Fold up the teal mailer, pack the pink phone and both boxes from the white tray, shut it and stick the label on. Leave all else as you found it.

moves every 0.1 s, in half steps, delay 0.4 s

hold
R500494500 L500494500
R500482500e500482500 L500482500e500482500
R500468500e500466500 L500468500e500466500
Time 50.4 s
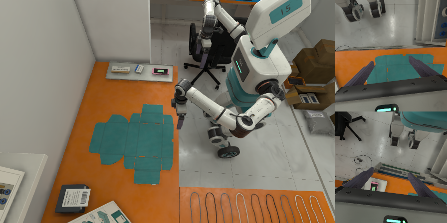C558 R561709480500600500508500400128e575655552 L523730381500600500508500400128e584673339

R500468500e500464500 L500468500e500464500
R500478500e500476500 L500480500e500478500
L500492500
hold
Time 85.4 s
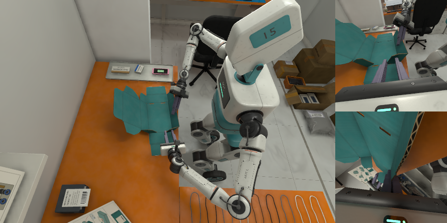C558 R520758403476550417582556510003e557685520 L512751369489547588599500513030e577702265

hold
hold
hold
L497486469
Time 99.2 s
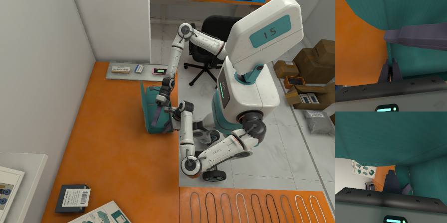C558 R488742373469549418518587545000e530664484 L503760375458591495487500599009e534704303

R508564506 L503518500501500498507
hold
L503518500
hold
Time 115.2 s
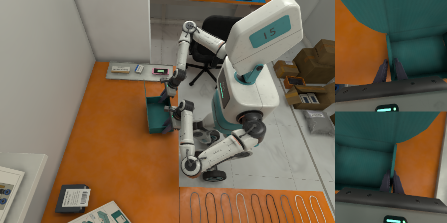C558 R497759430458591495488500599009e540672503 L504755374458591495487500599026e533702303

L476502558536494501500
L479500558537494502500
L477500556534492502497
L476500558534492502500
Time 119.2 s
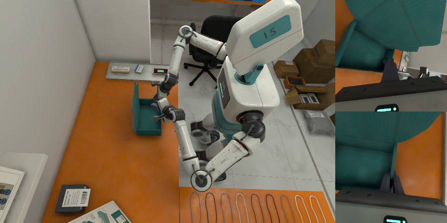C558 R483761425458591500500500600009e533674493 L487729400455563563465422552000e543706290

L485490475487534516500
L483492473487532516500
R500494500 L485492475487532516500
R500462500 L484490472486534514500
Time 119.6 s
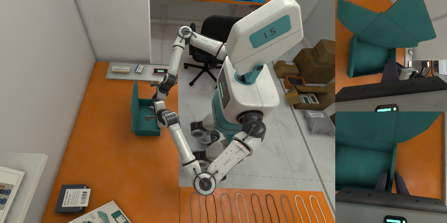C558 R483761425458591500501500600026e533674492 L484727394465566566486426566000e544700286

R500428500 L484490472487534513500
R500412500e512450507 L484490472489532514500
R502416507500500500540 L486490473487532516500
R510444542500500500540 L487490472487532516500
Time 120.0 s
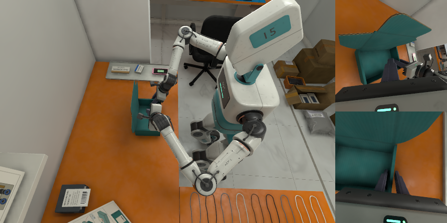C558 R483760425458591500501500600026e533674492 L481724388474569567512433573000e544697285

R517474581500500500540 L486490473487532516536
R520494599501502498540 L487492474486534514500
R522502600501502498527e566504574 L489494473487534513500
R523506599 L491496470487532513500
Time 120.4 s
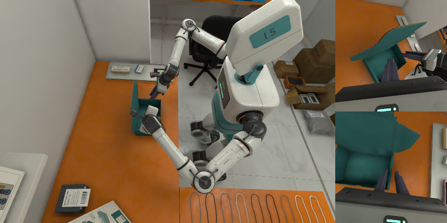C558 R483742427457590500501500600030e536665495 L477722382483573566537442573000e541695287

R522506597 L495494471489532514500
R522508600 L498492470489532514500
R520506599 L501488470487534513500
R522506597500502497500 L502484468486534514500
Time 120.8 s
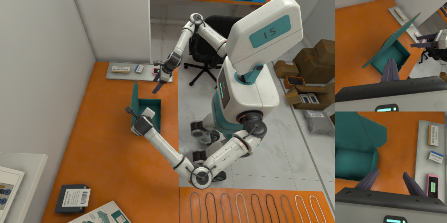C558 R488740448458591500502500600089e549665511 L475720375492578562560454565010e538692291

R523508599 L501482467486532514500
R522508600 L498482465487532513500
R522508600 L493480464487532513500
R522506597 L488480464487532516500
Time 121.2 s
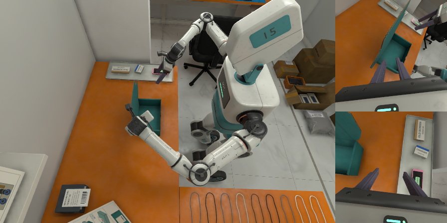C558 R493741470458591500502500600089e567670525 L475718369499583556579467551036e536688293

R519506590 L479482465486532517500
R513504557 L468486469486530517500
L459492472486530514500
L450498470486532514500
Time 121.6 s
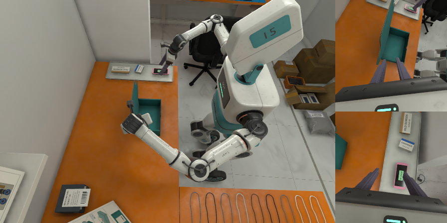C558 R498743492459591500502501600089e586676532 L474714361503588548593480532036e534683295

R498500499 L449500474487530516500
R500500500501500498500 L469500485491518511500
L489500494
hold
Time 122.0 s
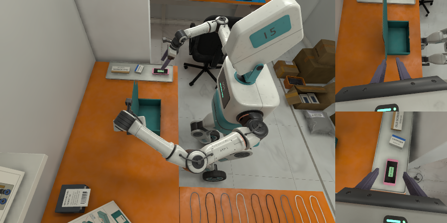C558 R500744502459591500502501600089e596679534 L466711354502592538599493510036e530677301

hold
hold
R494528501500500500496
R490556502
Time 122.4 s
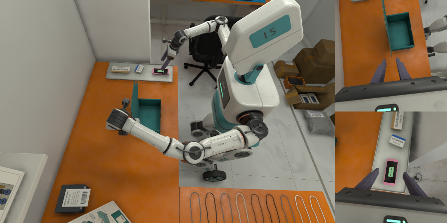C558 R500744502460591501502500600089e595679534 L461711351501594533600500499036e528672308

R490562502
R493554502
R494544501500500500496
R496534499
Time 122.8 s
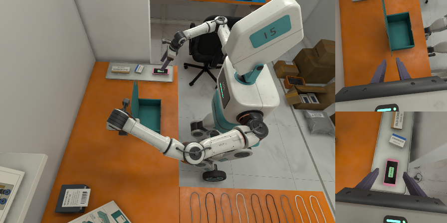C558 R499748502460592501502500600089e594679534 L461711351500594533600500499036e528673308

R497518500502500501496
hold
hold
R500500500499500502496
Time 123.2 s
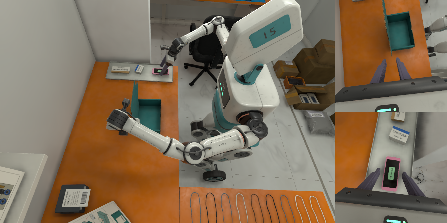C558 R497759502460592501502500600081e591680533 L461711351500594533600500499036e528673308

hold
R502500501500500500496
hold
R500500500500500500496
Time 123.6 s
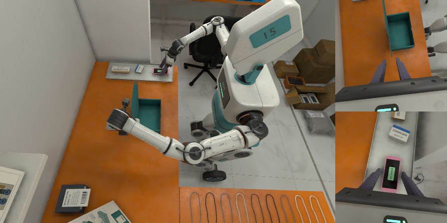C558 R497760502459591501502499600073e590680533 L461711351501594533600500499036e528673308

hold
R500500500500502500496
hold
R500500500500500500496
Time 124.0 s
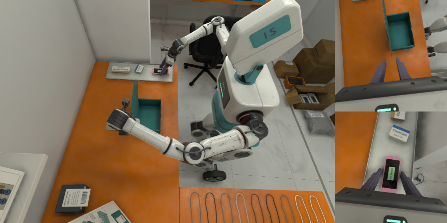C558 R497760502459591501502500600065e591680533 L461711351501594533600500499036e528673308

hold
R500500500500500500496
hold
R500496500
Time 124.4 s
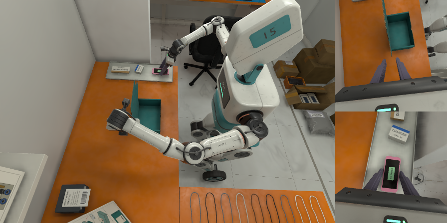C558 R497760502459591501503500600059e591680533 L461711351501594533600500499036e528673308

R500480500
R498460493500496500500
R495460462500484500500e490486500 Le502500501
R491470431500472500500
R488476416500466500500
R490478414498464499500
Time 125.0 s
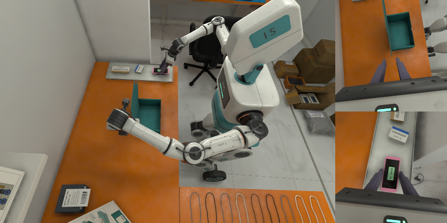C558 R497758502459591501503500600059e591680533 L461711351501594533600500499036e528673308

R490478414497462500500
R490478414499464502500
R491478416499464502500
R491476416499464502500e450480480
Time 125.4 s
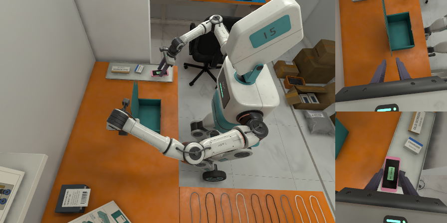C558 R495751487460591493481500598059e586677532 L461711351501594533600500499036e528673308

R491476416497464500500e451474478
R488476416497464500500
R491478416499464502500
R491478416499464502500
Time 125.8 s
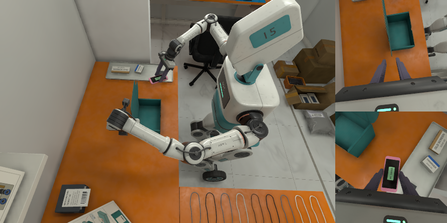C558 R494747471463591483458500591059e576674530 L461711351501594533600500499036e528673308

R493484417500464500500
R493490417500464500500
R491494416499466502500
R493498417499466502500e445492450
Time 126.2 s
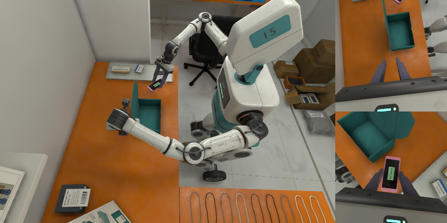C558 R491741450470591471432501573059e565669524 L461711351501594533600500499036e528673308

R493498417502464501500
R492496414502464501500
R494498415502464501500
R494502415502464501500
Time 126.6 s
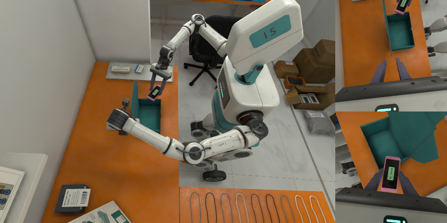C558 R490740431479591464415501552059e552668515 L461711351500594533600500499036e528673308

R492502414500466500500
R495502421500468500500
R498500452499480502500
hold
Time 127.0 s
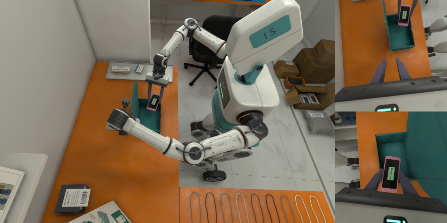C558 R488739412489591461403500526059e539667501 L461711351500594533600500499036e528673308

R500500500
hold
hold
hold
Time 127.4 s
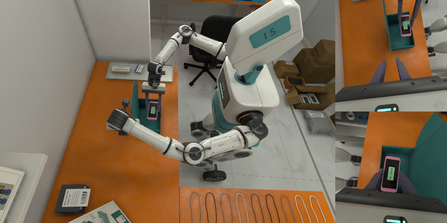C558 R487740398497592460400500507059e531670488 L460711351501594533600500499036e528673308

R487524497500492500500
R475550490500486500500
R479564485500490500500e484536469
R490564487e491528480
R496562489e493528484
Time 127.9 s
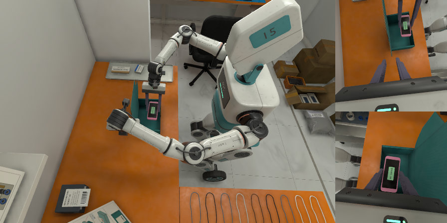C558 R487740399497591460400500507059e531670488 L461711351501594533600500499036e528673308

R498556490e494528485
R499542494500500500500e496524489
R501526498500500500511e500512497
R500512500
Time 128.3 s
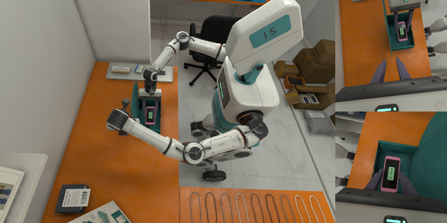C558 R483753396500591460400500500059e528677482 L461711351500594533600500499036e528673308

hold
hold
R500494503
R500460510
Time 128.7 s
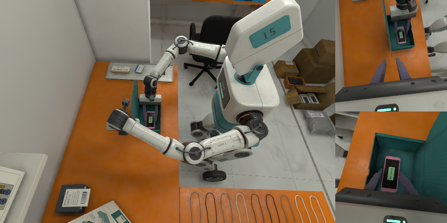C558 R483763395500591460400500500059e527682480 L461711351501594533600500499036e528673308

R499422517
R500406523
R501412527500502500500
R503442544496514502500
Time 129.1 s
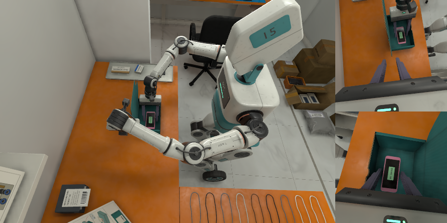C558 R483763395500591460400500500070e527682480 L461711351501594533600500499036e528673308

R505474563495528503500
R503490572493534505500
R499494571493534505500e550488574
R495496573493532505500e549488563
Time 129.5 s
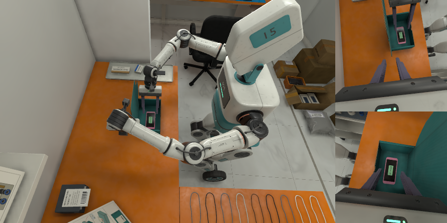C558 R483744399499591459400499501070e530673486 L461711351501594533600500499036e528673308

R491498575495532506520e550496559
R490498576495534506500e551500554
R490496576494534508500
R484498577494534508500
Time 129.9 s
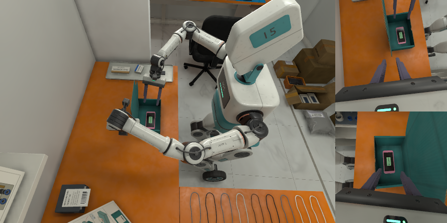C558 R483740414485589457403496525070e539670502 L461711351501594533600500499036e528673308

R477500576493534505500
R463504578493534505500
R451506579495534506500
R446506580495534506500
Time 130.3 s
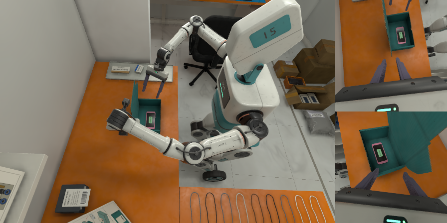C558 R481739431469586458413493549090e551669515 L461711351501594533600500499036e528673308

R443504580494534508500
R440506580494534508500e511500506
R439508579495534506500
R433506580495534506500
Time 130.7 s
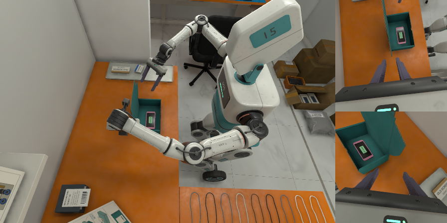C558 R474740448455582464429492570090e560672521 L461711351501594533600500499036e528673308

R430508580494534508500
R427508580495534509500
R427508580495534506500
R426506579495534506500
